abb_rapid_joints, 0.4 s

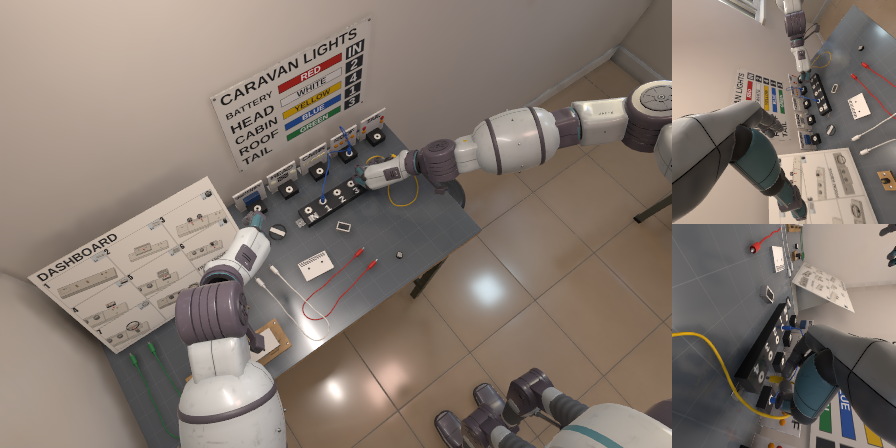R joints 101 29 -105 89 21 -22 4, 859 53 871, 77 -3 -63, 3 100 -1, 0, tips 24 43 134, 27 68 136, 8 56 78. L joints 49 68 -7 108 81 -66 -56, 710 485 1123, 52 25 -82, -43 90 0, 119, tips 21 14 152, 30 -130 154, 6 -130 154. Torso joints 482. Base. Camera 366 462 1911, 34 -22 -92, -53 -85 0
T_ROB_R: MoveAbsJ [101.1,28.6,-105.1,89.2,21.0,-22.0,3.9], vmax, fine, tool0;
T_ROB_R: g_MoveTo 0.0;
T_ROB_R: Set_thumb [23.7,43.2,134.0];
T_ROB_R: Set_index [27.3,67.5,136.3];
T_ROB_R: Set_middle [8.4,55.6,78.4];
T_ROB_L: MoveAbsJ [48.6,68.3,-6.9,107.9,81.1,-65.7,-55.6], vmax, fine, tool0;
T_ROB_L: g_MoveTo 119.0;
T_ROB_L: Set_thumb [21.4,13.6,151.9];
T_ROB_L: Set_index [29.9,-129.6,153.6];
T_ROB_L: Set_middle [5.7,-130.1,154.5];
Set_torso [481.8];
Set_base [0.0,0.0,0.0];

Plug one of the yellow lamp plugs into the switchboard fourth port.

T_ROB_R: MoveAbsJ [98.1,29.0,-102.3,89.0,16.8,-22.1,4.3], vmax, fine, tool0;
T_ROB_R: g_MoveTo 0.6;
T_ROB_R: Set_thumb [25.7,54.2,129.1];
T_ROB_R: Set_index [29.3,57.5,130.3];
T_ROB_R: Set_middle [8.4,55.1,78.8];
T_ROB_L: Set_thumb [21.4,13.5,151.9];
